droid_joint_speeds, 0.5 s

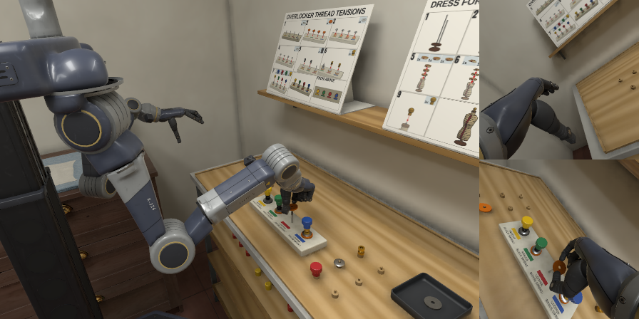R joints 25 21 -21 91 31 -79 -29, 521 -178 83, -2 8 -100, 87 50 3, 14, tips 17 26 107, 17 66 108, 7 45 62, -10 43 56, -22 42 51. L joints 22 -7 30 127 51 -72 -43, 399 351 201, 50 0 -87, -87 0 -50, 96, tips 15 12 123, 21 -106 124, 4 -106 125, -13 -107 122, -28 -104 102. Torso joints 587. Base. Camera 93 -819 589, 36 84 -41, 90 -43 -8

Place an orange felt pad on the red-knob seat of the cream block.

[0.00, -0.04, 0.00, -0.06, -0.01, 0.08, -0.05, 1.00, 0.000, 0.000, 0.000, 0.000, 0.000, 0.000, 0.000, 0.000, 0.000, 0.000, 0.000, 0.000, 0.000, 0.000, 0.000, 0.00, 0.00, 0.00, 0.00, 0.00, 0.00, 0.00, 0.00, 0.000, 0.000, 0.000, 0.000, 0.000, 0.000, 0.000, 0.000, 0.000, 0.000, 0.000, 0.000, 0.000, 0.000, 0.000, 0.000, 0.000, 0.000, 0.000]
